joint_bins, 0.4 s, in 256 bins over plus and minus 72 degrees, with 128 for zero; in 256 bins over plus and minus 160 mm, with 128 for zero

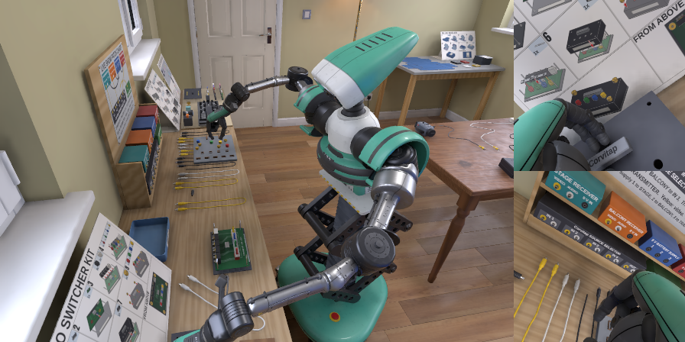R joints 82 109 -65 131 70 -66 53, 421 -425 199, 1 0 -100, 92 -39 1, 10, tips 15 29 124, 15 65 126, 6 44 74, -10 40 66, -21 39 59. L joints 75 41 -52 46 71 -54 -15, 716 389 57, 1 0 -100, -98 19 -1, 26, tips 15 -26 124, 24 -67 125, 7 -67 125, -10 -40 66, -21 -39 59. Torso joints 188. Base. Camera 713 768 805, -31 -78 -54, -93 37 1

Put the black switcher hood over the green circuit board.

128 128 128 128 128 128 128 26 128 128 128 128 128 128 128 128 128 128 128 128 128 128 128 128 128 128 128 128 128 128 45 128 124 128 128 131 128 128 131 128 128 128 128 128 128 128 128 128 128 128
